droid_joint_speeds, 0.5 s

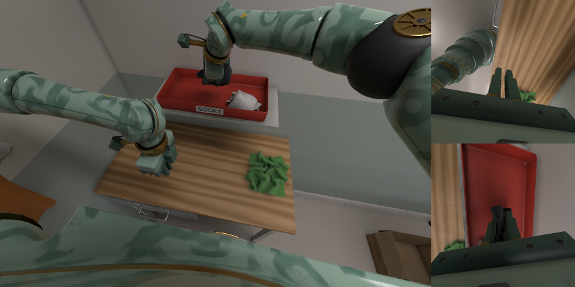R joints 102 -11 -110 53 -98 58 -57, 578 145 1235, 41 34 -85, 84 22 49, 14. L joints 89 54 -108 138 102 -93 23, 279 200 1116, -1 0 -100, 100 -1 -1, 9. Torso joints 527. Base. Head 11 54. Camera 92 15 1555, 57 12 -81, 20 -98 0

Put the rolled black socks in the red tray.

[-0.22, -0.15, 0.02, -0.33, 0.04, -0.12, -0.27, 0.91, 0.00, 0.00, 0.00, 0.00, 0.00, 0.00, 0.00, 0.92, 0.000, 0.000, 0.000, 0.000, 0.00, 0.00]
